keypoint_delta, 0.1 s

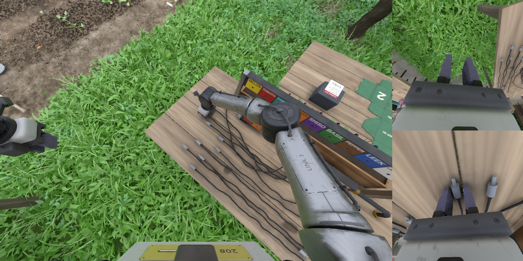R 59 727 384, 0 100 0, 66 0 75, 25. L -450 406 114, 0 100 0, 94 0 34, 25. Base. Head 0 69. Camera 739, 0 93 36, 100 0 0

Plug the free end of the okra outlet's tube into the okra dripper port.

R500500500516500519483500481 B500500500 E500500
